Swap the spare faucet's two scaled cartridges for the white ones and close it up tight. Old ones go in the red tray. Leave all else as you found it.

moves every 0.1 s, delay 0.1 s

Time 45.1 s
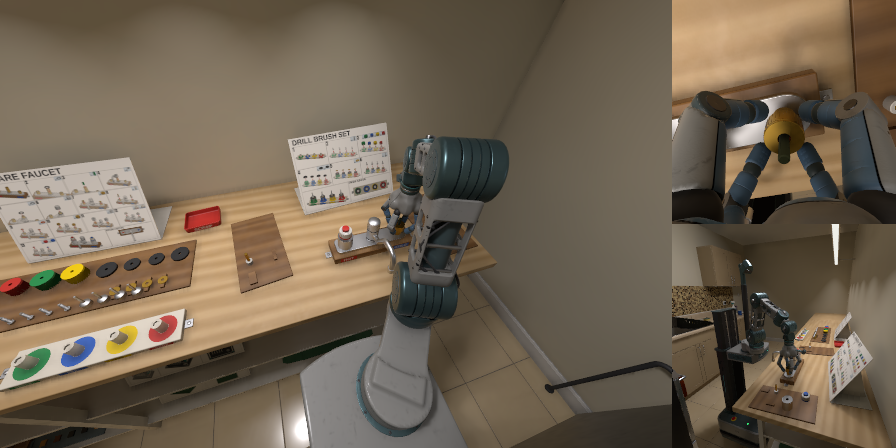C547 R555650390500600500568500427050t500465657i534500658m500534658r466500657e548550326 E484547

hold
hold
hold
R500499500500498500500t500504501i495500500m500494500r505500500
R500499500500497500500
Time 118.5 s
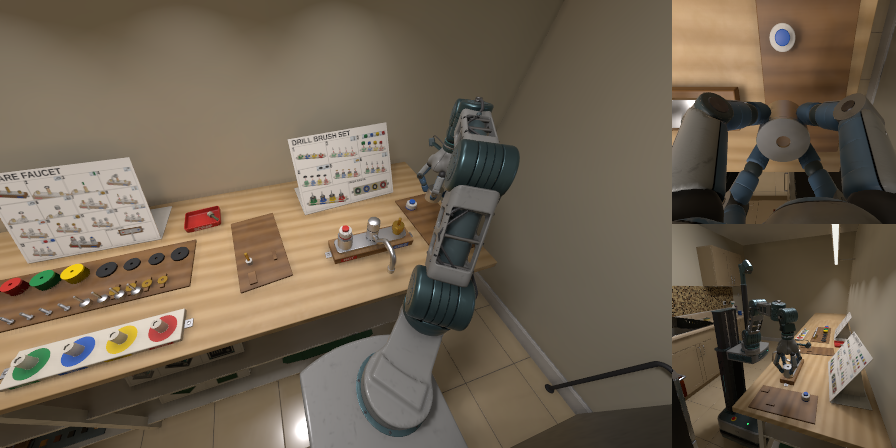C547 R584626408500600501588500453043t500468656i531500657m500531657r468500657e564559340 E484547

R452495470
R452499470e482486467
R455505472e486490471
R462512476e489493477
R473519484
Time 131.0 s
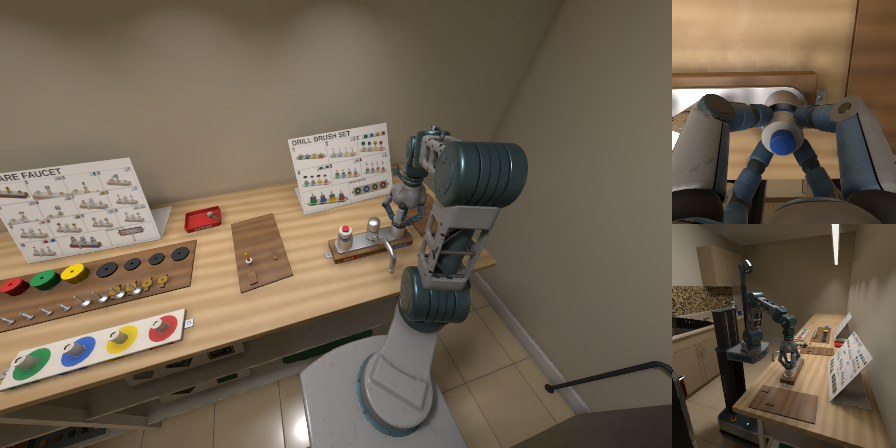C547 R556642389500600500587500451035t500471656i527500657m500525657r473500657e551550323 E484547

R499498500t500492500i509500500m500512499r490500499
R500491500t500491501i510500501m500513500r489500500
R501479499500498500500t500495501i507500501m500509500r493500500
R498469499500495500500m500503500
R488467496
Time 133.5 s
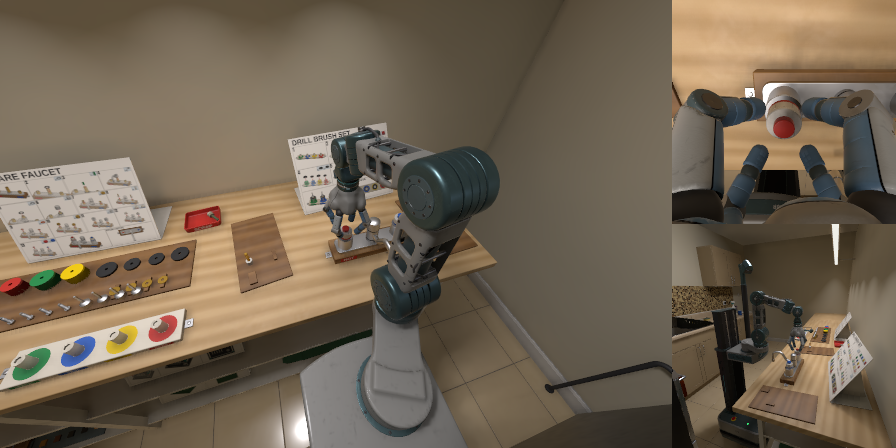C547 R507636375500600500588500453058t500462657i538500658m500539657r462500657e537548313 E484547

R500512499
R500504500
hold
hold
Rt500504500i495500500m500496500r504500500
hold
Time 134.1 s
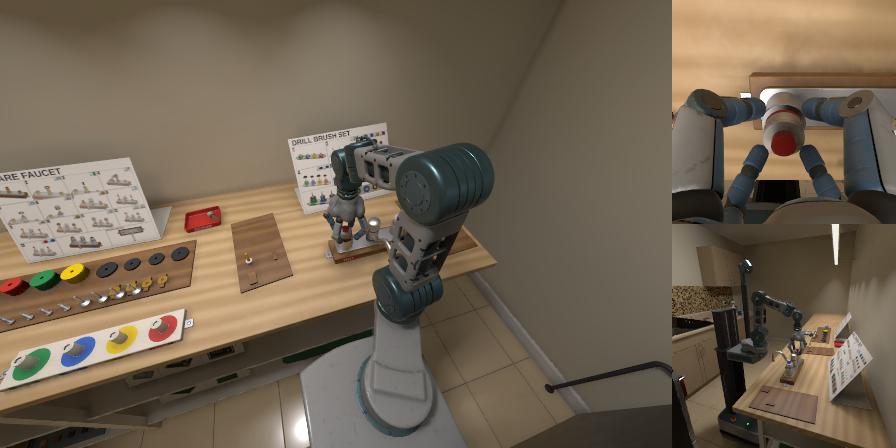C547 R507642375500600500588500453058t500462657i538500658m500538657r462500657e536548315 E484547

Rt500504500i495500500m500496500r504500500
Rt500504500i495500500m500496500r504500500
Rt500504500i495500500m500496500r504500500
Rt500504500i495500500m500496500r504500500
Rt500504500i495500500m500496500r504500500
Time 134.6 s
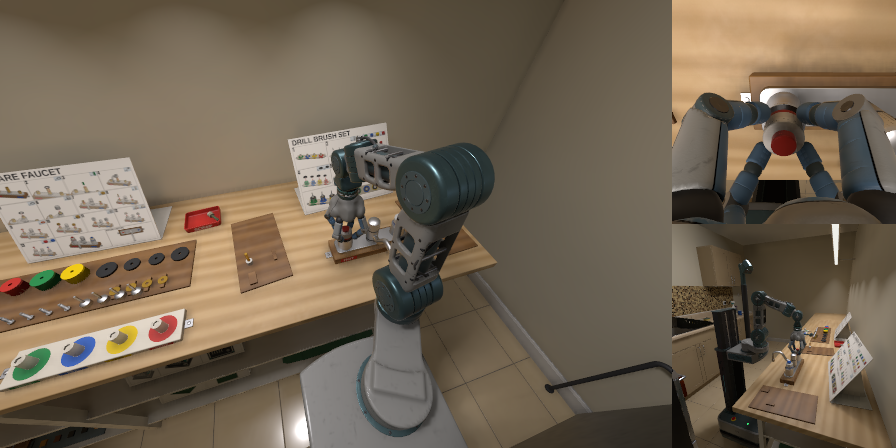C547 R507642375500600500588500453044t500469657i530500658m500532657r468500657e536548315 E484547

Rt500504500i495500500m500496500r504500500
Rt500504500i495500500m500496500r504500500
Rt500499500i500500499m500496500r499500500
Rt500504498i491500496m500493497r508500497
Rt500514493i476500488m500479490r522500489
Rt500523488i464500479m500467481r535500480
Rt500524488i462500477m500465479r537500479
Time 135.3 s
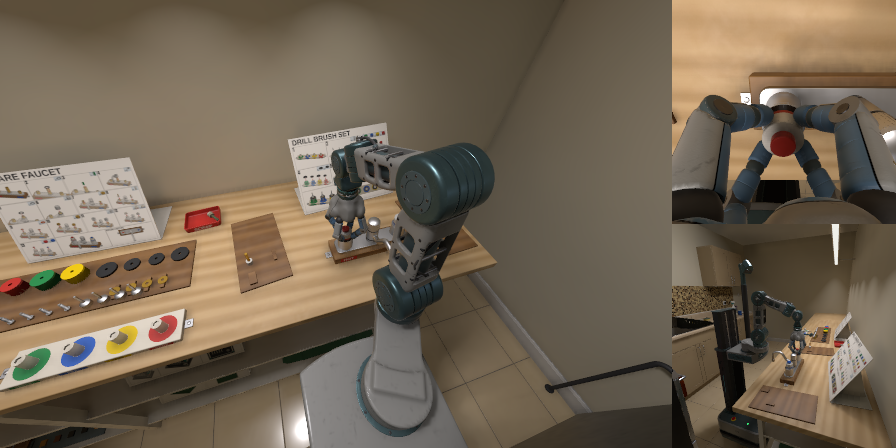C547 R507642375500600500588500453035t500473656i526500657m500527657r472500657e536548315 E484547

R500492499r536500479
R500478500
R492472503500495500500t500518492i470500483m500472485r529500485
R477477508499487500500t500516493i473500485m500476487r525500487
R461486514499480500500t500518492i469500483m500472485r529500485
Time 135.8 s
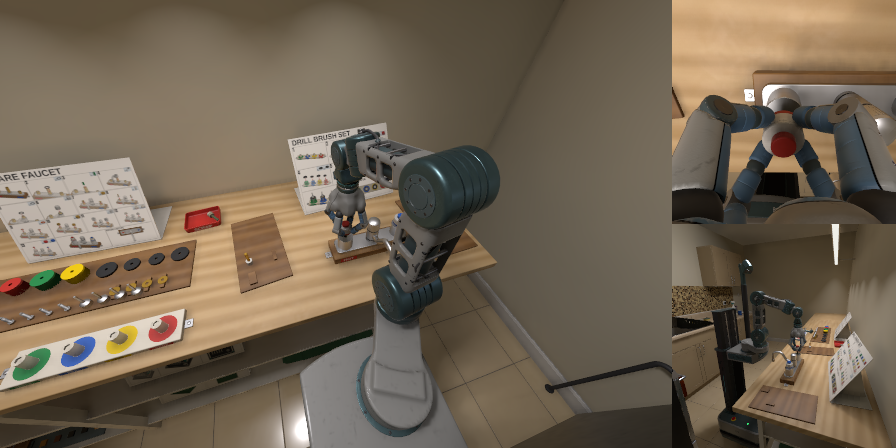C547 R505634376500600501591500458034t500473656i525500657m500527657r472500656e535548315 E484547

R451492519500475500500t500517493i471500484m500473486r528500486
R447496520500472500500t500518492i469500483m500472485r529500485
R445500521500472500500t500521490i466500480m500469482r533500482
R445503521500472500500t500523488i463500477m500465479r536500479
R446505521501472501500
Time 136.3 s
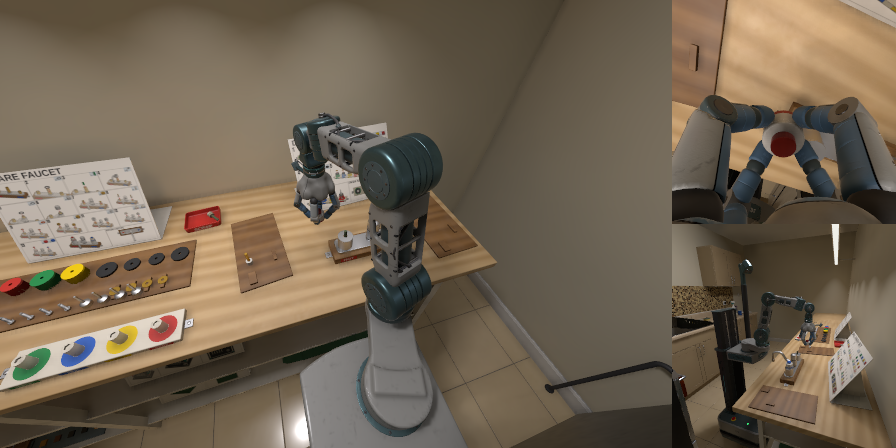C547 R482631385500600499600500498034t500473656i525500657m500527657r472500657e521550327 E484547

R446508521501473501500
R446510520501473501500
R447514520501472500500
R448517520501472501500
R450523519501472501500
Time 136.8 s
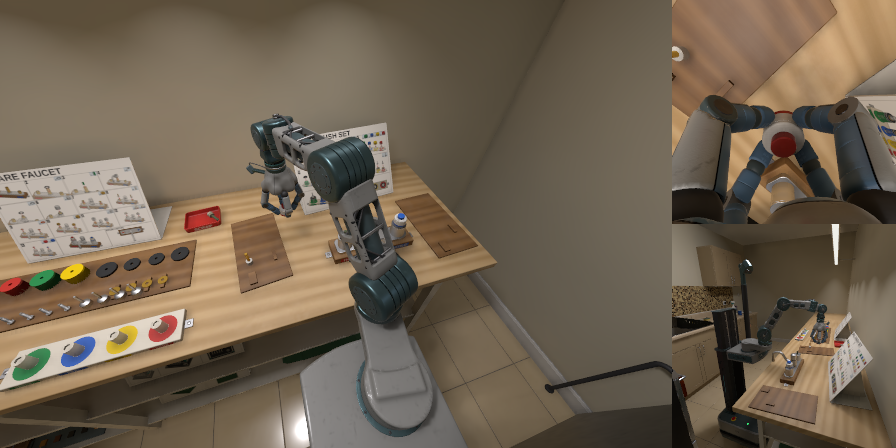C547 R453635395501600499588500548034t500474656i525500657m500526657r473500656e499561341 E484547

R453529518501472501500
R461535515501473501500
R472542512501474501500
R485540507501481501500
R494529503501491500500e495516505
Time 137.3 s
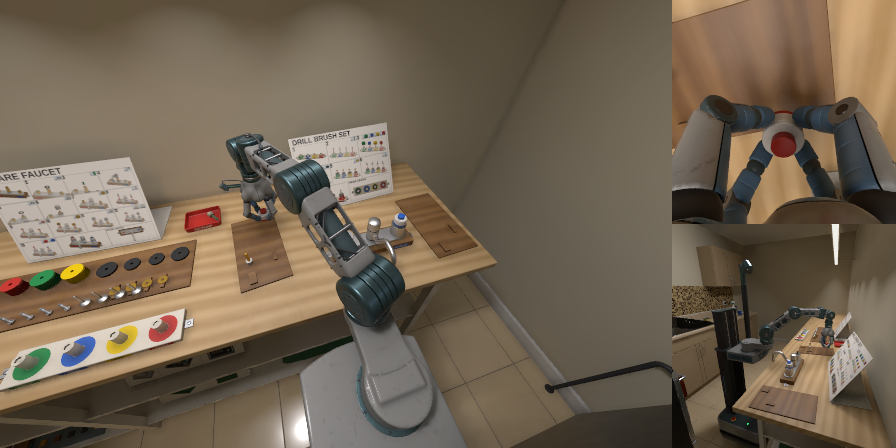C547 R431651403500600499554500584034t500474656i525500657m500526657r473500656e480579351 E484547

R500519501
R501516501t500520491i466499480m500468481r533499482
R500513501500500501500t500515494i473499486m500475487r526499488
Ri473499486
Ri473499486r526499487
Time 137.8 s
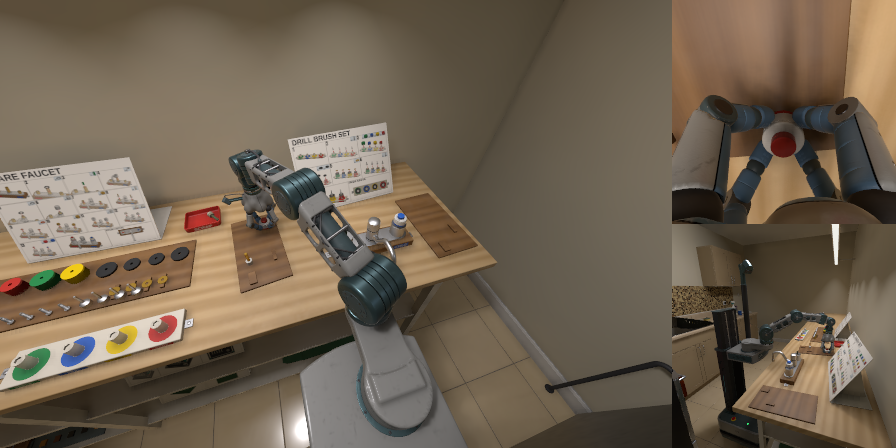C547 R430663404500600500547500588034t500473656i525500657m500526657r472500657e478584353 E484547

Ri473499486r526499487
Ri473499486r526499487
R501501500500501500500t500508497i486499494m500487494r514499494
R500501500500502500500t500499500i499500500m500499500r500500501
R500501500500503500500t500498500i502500500m500502500r498500500
R500501500500504500500t500496500i504500500m500504500r496500500
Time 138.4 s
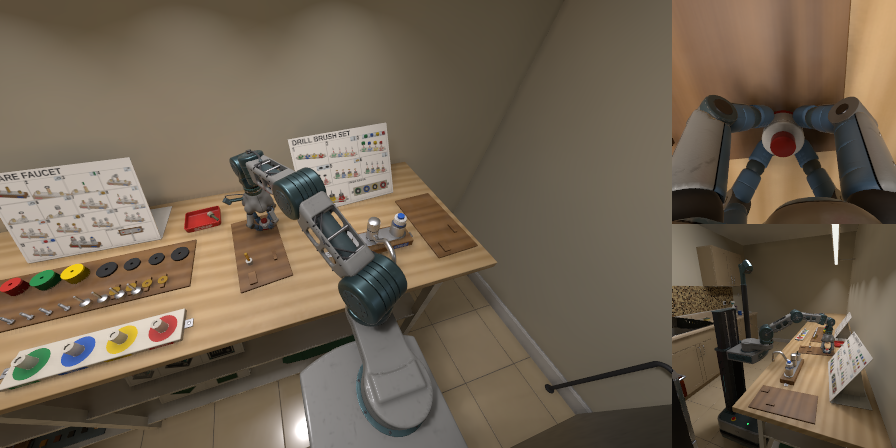C547 R430663404500600500548500588036t500472656i526500657m500527657r471500657e479584353 E484547

R500499500t500490500i513500499m500511500r490500499
R500494500t500485500i517500499m500515500r486500499
R500485500500499500500t500490501i513500500m500511500r490500500
R500474500500496500500i506500500m500506500
R505463498500501500500
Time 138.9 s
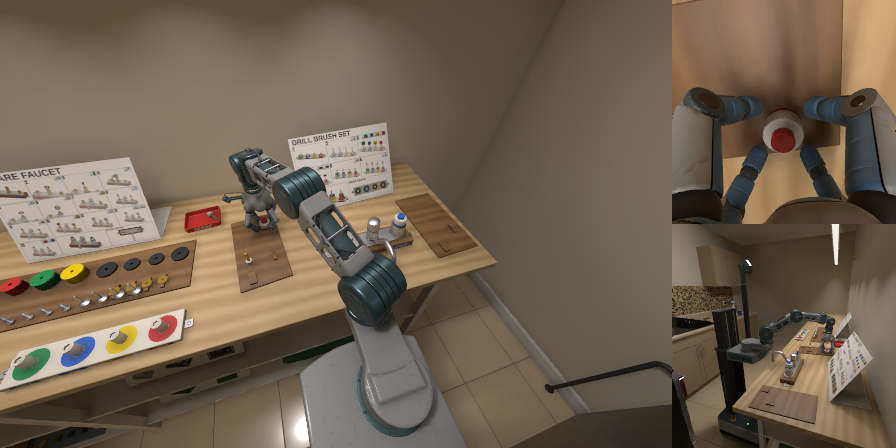C547 R430660404500600500551500586064t500458657i542500657m500541657r459500657e479583353 E484547

R515456494500514500500
R528457490500524500500
R539464486500528500500
R545473483499528500500
R549479481499528500500
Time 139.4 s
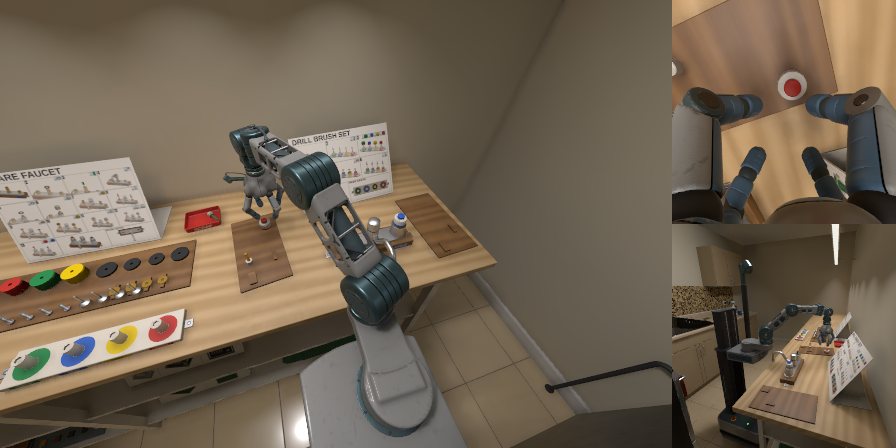C547 R440640400499600501572500570066t500457658i543500657m500543657r458500657e489569347 E484547

R551484481499528499500
R553488480499527499500
R553491480499527500500e543481477
R553493479499528500500e543484476
R554496480499528500500
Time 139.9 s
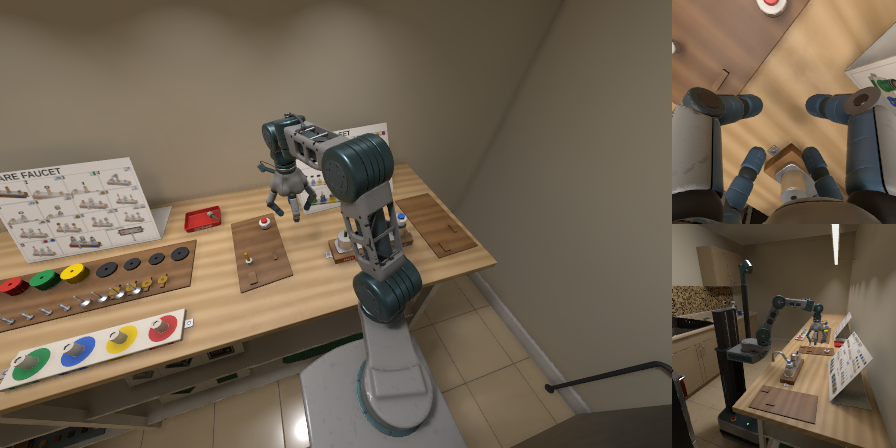C547 R467632391499600501596500526066t500457658i543500657m500543657r458500657e511554334 E484547

R553498480499527499500
R553500480499527499500
R553502480499528500500
R550506481499526500500
R543511484499523499500
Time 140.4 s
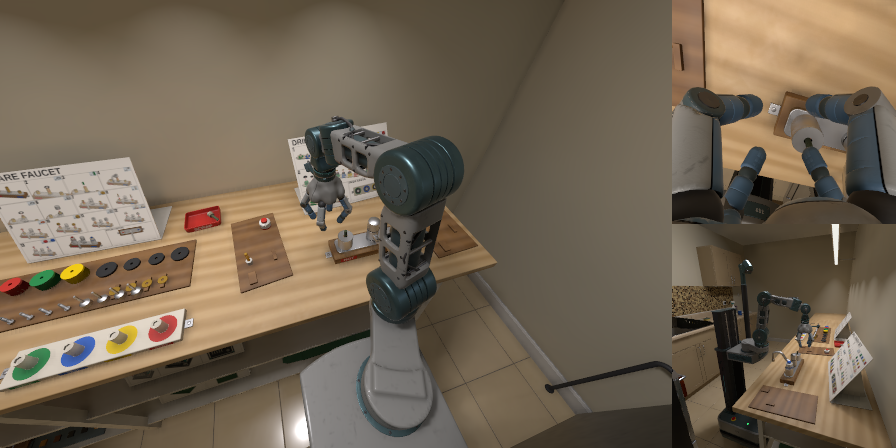C547 R495631380499600501597501476066t500457658i543500657m500543657r458500657e531549319 E484547

R529520489499517499500
R513530495
R503535499
R500534500500500500500
R500525499
